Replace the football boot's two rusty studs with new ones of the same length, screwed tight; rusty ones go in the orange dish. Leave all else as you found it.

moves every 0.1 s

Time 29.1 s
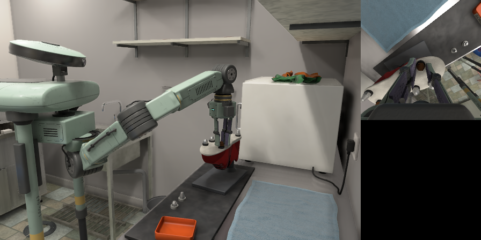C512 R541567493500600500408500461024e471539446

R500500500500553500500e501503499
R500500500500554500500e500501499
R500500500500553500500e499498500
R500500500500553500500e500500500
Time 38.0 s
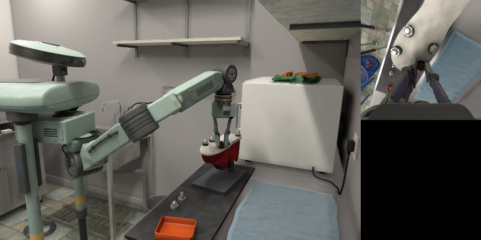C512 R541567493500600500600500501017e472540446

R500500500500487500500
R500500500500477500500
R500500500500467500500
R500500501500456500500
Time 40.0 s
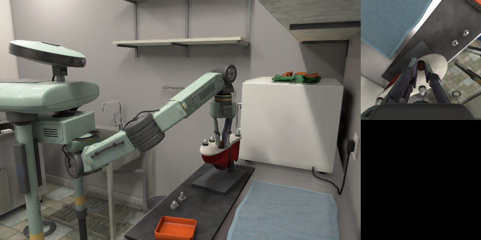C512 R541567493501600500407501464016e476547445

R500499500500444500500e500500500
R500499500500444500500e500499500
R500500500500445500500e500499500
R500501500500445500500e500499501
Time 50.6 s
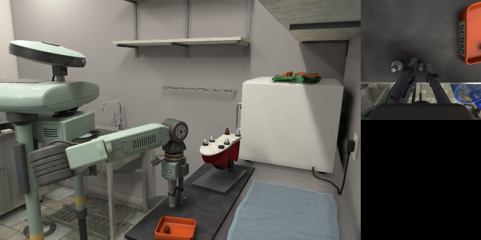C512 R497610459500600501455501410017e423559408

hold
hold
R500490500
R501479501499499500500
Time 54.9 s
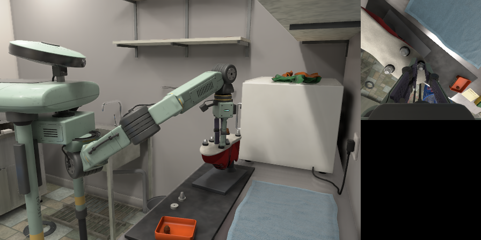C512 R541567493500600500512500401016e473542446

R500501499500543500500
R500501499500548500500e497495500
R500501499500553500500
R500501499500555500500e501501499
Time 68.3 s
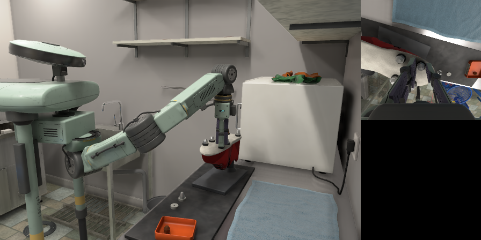C512 R541568493500600500481500402020e476548445

R500500500500499500500
R500499500500506500500
R500499500500513500500
R500500500500523500494
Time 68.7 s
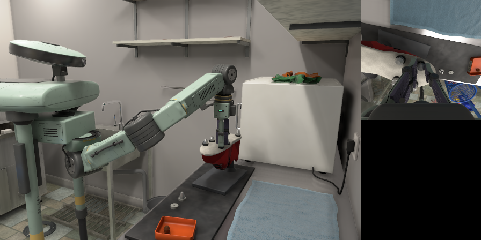C512 R541568493500600500468500405017e476547445

R500500500500533500500
R500500500500543500500
R500500500500551500500
R500500500500555500500
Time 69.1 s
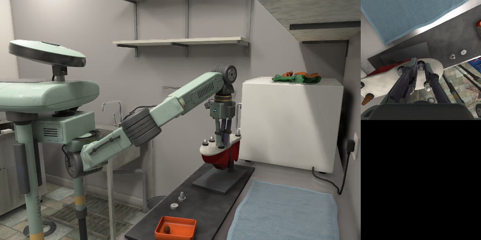C512 R541568493500600500423500436017e473543445

R500500500500555500500
R500500500500555500500e494491502
R500500500500556500500e497495502
R500500500500556500500e500500501
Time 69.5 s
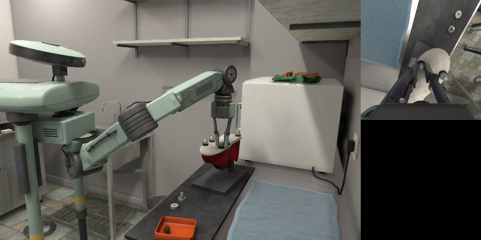C512 R541568493500600500402500521017e471540446

R500500500500555500500e501501500
R500500500500555500500
R500500500500554500500e500500500
R500500500500555500500e501502500
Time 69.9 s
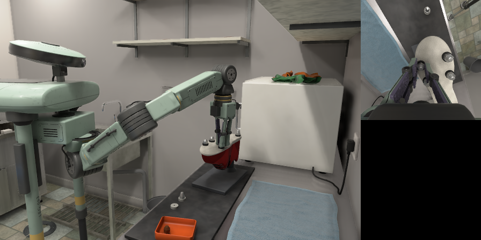C512 R541568493500600500447500585017e471539446

R500500500500556500500e502503500
R500500500500556500500
R500499500500555500500e501500500
R500500500500555500500
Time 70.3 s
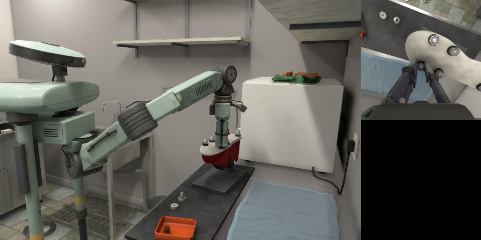C512 R541568493500600500525500597017e471539446

R500500500500556500500e502503499
R500500500500556500500
R500499500500555500500e502503500
R500500500500555500500
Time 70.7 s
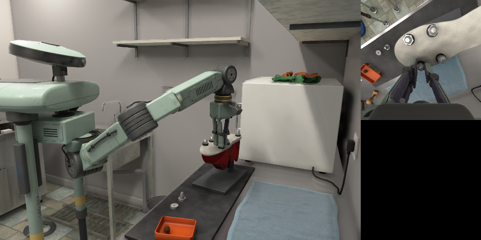C512 R541568493500600500582500557017e471539446

R500500500500556500500e500501500
R500500500500556500500e500500500
R500499500500554500500
R500500500500549500500e494491502
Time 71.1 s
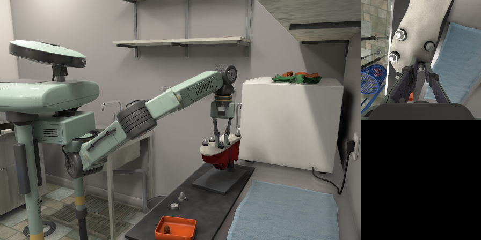C512 R541568493500600500596500471017e470538446

R500500500500542500500e497495501
R500500500500532500500
R500499500500523500510e500500500
R500499500500512500507
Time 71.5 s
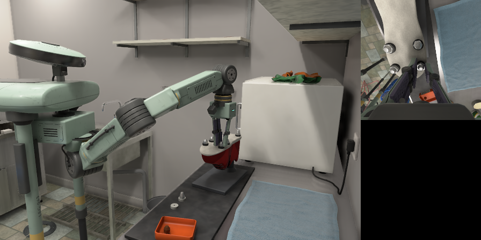C512 R541567493500600500575500434020e469537447

R500500500500504500500
hold
hold
hold
R500500500500485500500
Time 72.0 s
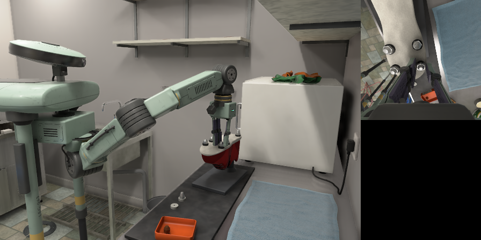C512 R541568493500600500574500433024e469537447

R500500500500470500500
R500500500500458500500
R500500500500451500500
R500500500500448500500
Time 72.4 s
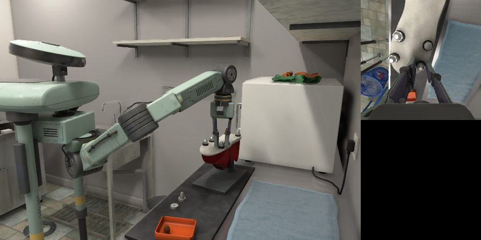C512 R541567493500600500599500483024e472541446

R500500500500447500500
R500500500500447500500
R500500500500447500500e509514499
R500500500500447500500
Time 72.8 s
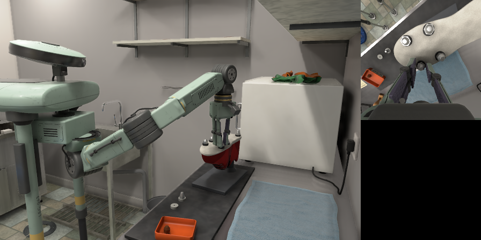C512 R541567493500600500587500549024e475546445

R500501500500448500500e504506500
R500500500500447500500e500500501
R500500500500446500500e500499501
R500500500500447500500e500500500
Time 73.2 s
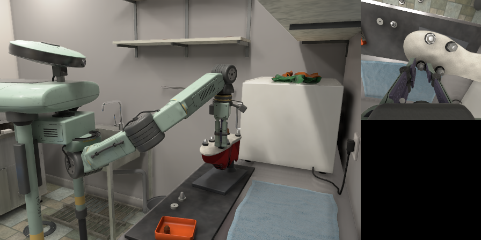C512 R541567493500600500528500596024e476547445

R500500500500448500500e500500500
R499500500500447500500e500500500
R500500500500446500500e500500500
R500500500500447500500e500499500
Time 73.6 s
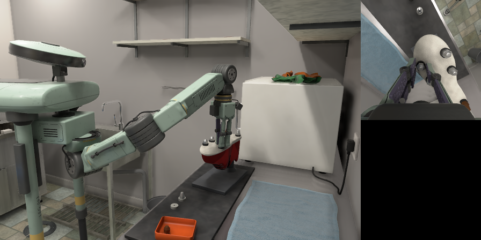C512 R541567493500600500445500584024e476547445

R500500500500446500500e500500500
R500500500500446500500e499500500
R500500500500447500500e499500500
R500500500500448500500e499500499
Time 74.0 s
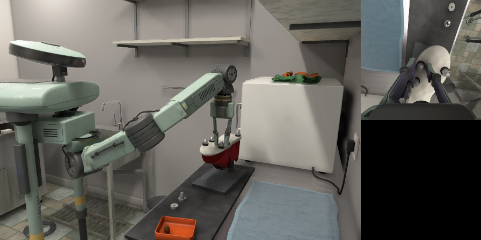C512 R541567493500600500402500520024e476547445

R500500500500448500500e500500499
R500500500500447500500e500500500
R500500500500447500500e500500500
R500500500500447500500e500500500
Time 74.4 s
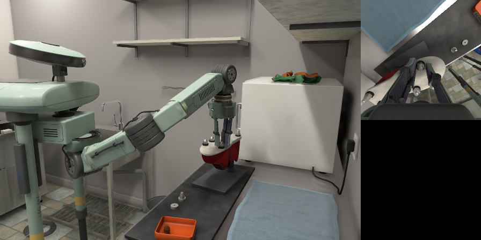C512 R541567493500600500416500446024e476547445

R500500500500448500500e500500500
R500500500500454500500e500500500
R500500500500461500500
R500500500500472500500e500500500
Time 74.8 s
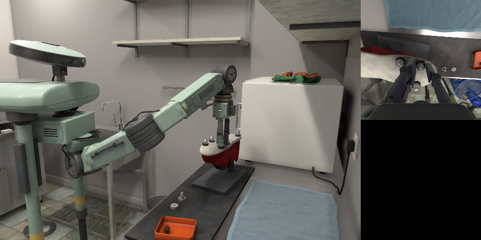C512 R541567493500600500468500405024e476548445

R500500500500483500488
R500499500500493500500
R500500500500499500500
R500500499500506500500
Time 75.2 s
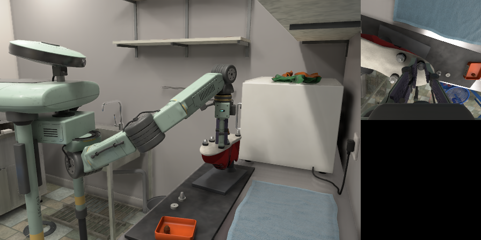C512 R541567493500600500483500402017e476548445

R500500499500513500500
R500500499500524500494
R500500499500534500500
R500500499500544500500
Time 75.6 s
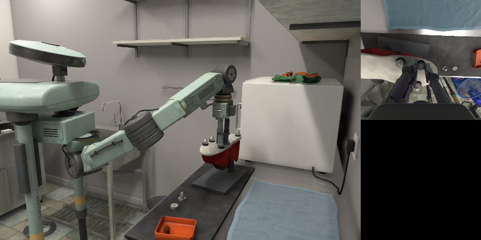C512 R541567493500600500453500412017e475546445

R500500499500551500500
R500500499500555500500e490485502
R500500499500555500500
R500500499500556501500e495491502
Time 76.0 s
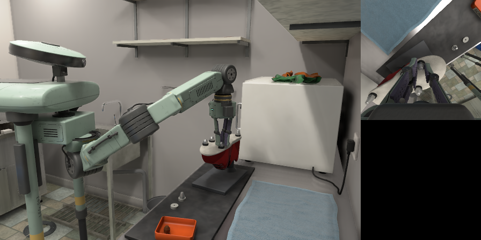C512 R541567493500600500405501469017e471540446

R500500499500557501500e498496501
R499500499499556500500e500500500
R499500499499556500500e500501500
R499500499500556501500
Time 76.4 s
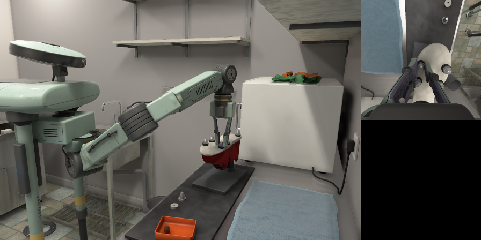C512 R541567493500600500413500549017e471540446

R499500499500555500500e500499500
R499500499500555500500e501501499
R499500499500555501500e502503499
R499500499500557501500e500500500
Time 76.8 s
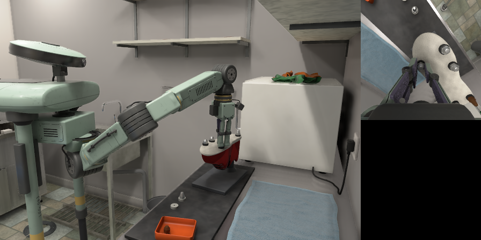C512 R541567493500600500475500597017e471540446

R499500499500556501500e501502500
R499500499500556500500
R499500500500556500500e500500500
R499500500500556501500
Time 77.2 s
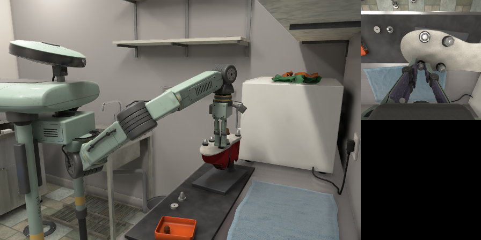C512 R541567493501600500553500585017e471539446

R499500500500555501500e502503500
R499500500500556500500e501501499
R499500500500556500500e503504499
R499500500500555500500
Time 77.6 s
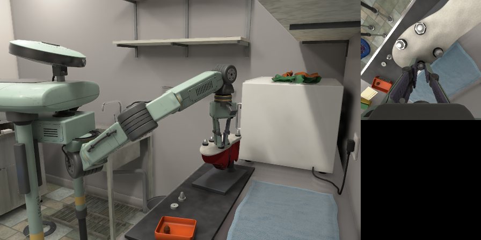C512 R541567493500600500598500520017e471540446

R499500500500554501500e496493502
R499500500500551500500
R500500500500543500500e497496501
R500500500500533500500
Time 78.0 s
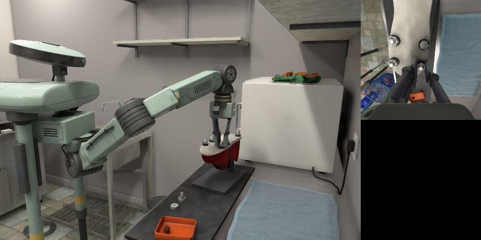C512 R541568493500600500587500450017e469537446

R500500500500522500510e501501501
R500500500500512500507
hold
hold
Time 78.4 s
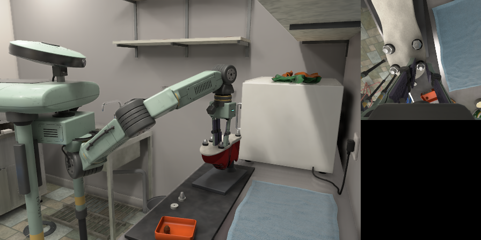C512 R541568493500600500574500433024e469537446

hold
hold
R500500500500486500500
R500500500500470500500
R500500500500458500500
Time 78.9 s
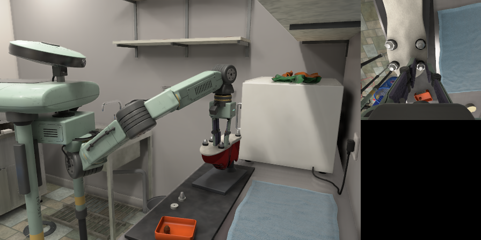C512 R541567493500600500587500450024e470538446

R500500500500451500500
R500500500500448500500
R500501500500448500500
R500501500500447500500
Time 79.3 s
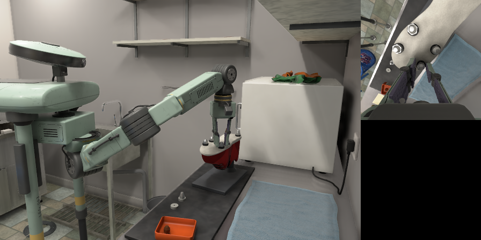C512 R541568493500600500598500521024e473543445

R500500500499447500500e510514500
R500500500499447500500
R500500500500446500500e504505500
R500500500500448500500e500499500
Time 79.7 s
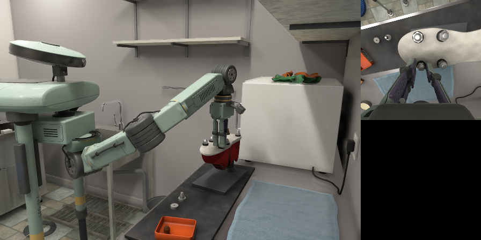C512 R541568493500600500555500584024e476548445

R500499500500447500500e499498500
R500500501500446500500e500500500
R500501500500447500500e500500500
R500500500500448500500e500500500
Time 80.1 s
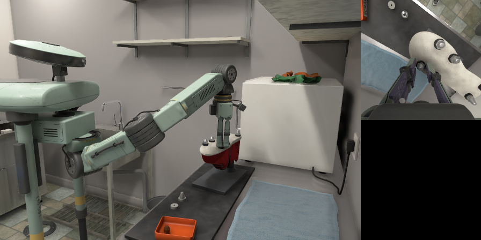C512 R541568493500600500481500598024e476547445

R500500500500446500500e500500500
R500500500500447500500e500500500
R500500500500447500500e500500500
R500500500500447500500e500500500
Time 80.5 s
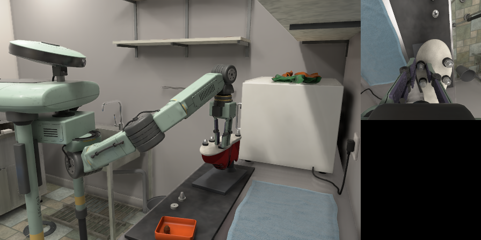C512 R541568493500600500417500556024e476547445

R500500500500447500500e500500500
R500500500500448500500e500500500
R500500500500448500500e500500500
R500500500500446500500e501500501
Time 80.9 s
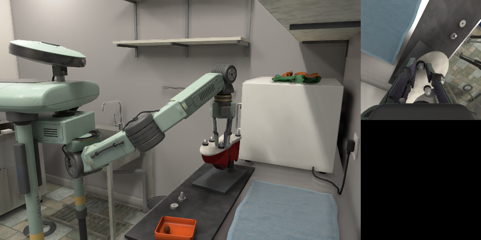C512 R541567493500600500401500483024e476547445

R500500500500447500500e501500501
R500500500500447500500e500499500
R500500500500449500500e500499500
R500500500500453500500e500500500
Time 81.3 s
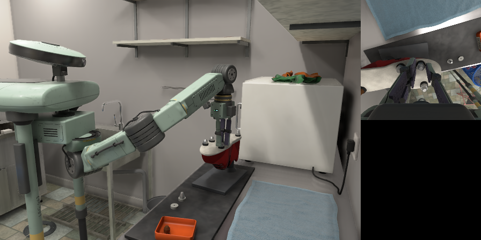C512 R541567493500600500434500425024e476547445

R500500500500461500500
R500500500500471500500e501500501
R500500500500482500476
hold
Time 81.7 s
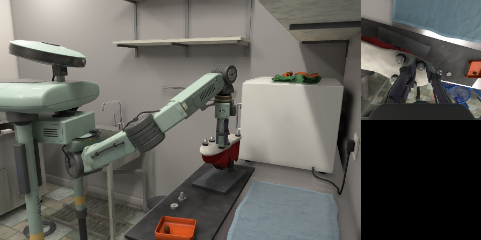C512 R541567493500600500482500402024e476548445

R500500500500500500500
R500500500500507500500
R500500500500513500500
R500500500500523500500
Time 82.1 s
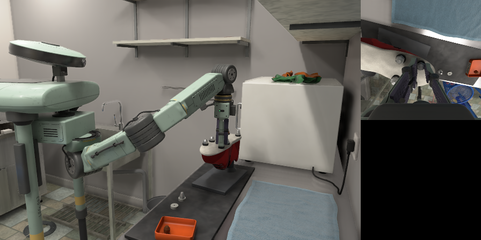C512 R541567493500600500474500403017e476547445

R500500500500533500500
R500500500500545500500
R500500500500552500500
R500500500500555500500e490484502
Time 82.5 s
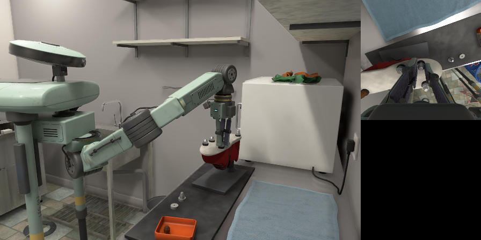C512 R541567493500600500423500436016e474544445

R500500500500554500500
R500500499500550500500e495491502
R500500499500544500500e500500500
R500500499500534500500
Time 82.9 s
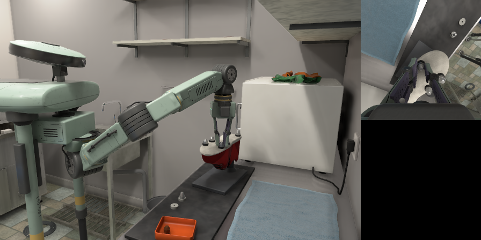C512 R541567493500600500400500503016e471540446

R500500500500522500500
R500500500500514500500
hold
hold
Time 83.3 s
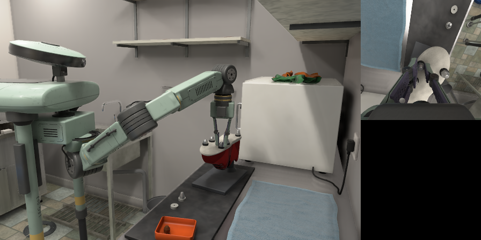C512 R541567493500600500403500524016e471539446

R501500500500506500500
R501500500500512500500
R501500500500519500500e503505499
R501500500500524499500
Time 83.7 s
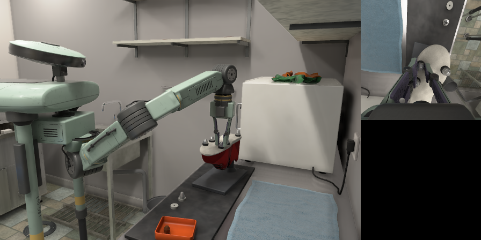C512 R540567493500600500407500538016e471539446

R501500500500530499500e500500499
R501500500500535500500
R501500499500538500500e501502500
R500500499499537500500
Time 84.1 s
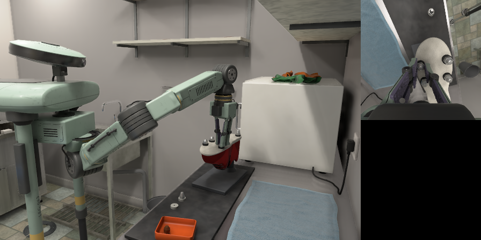C512 R541567493500600500435499576016e471540446

R500500499499537500500e499499500
R499500499500537500500e502503498
R499500500500496500500e500500500
hold
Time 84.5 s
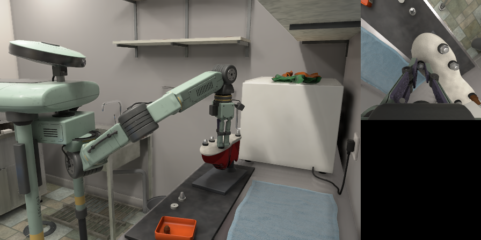C512 R541567493500600500461500592016e471540446

hold
hold
hold
R501500500500509500500
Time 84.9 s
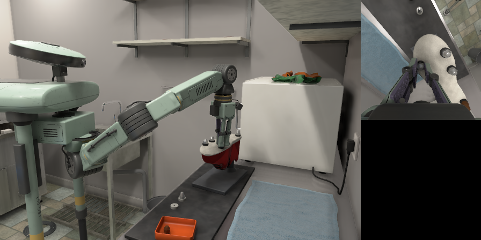C512 R541567493500600500455500589016e471539446

R501500500500518500500e501500501
R501500500500521500500e503504500
R501500500500519500500
R501500500499517500500
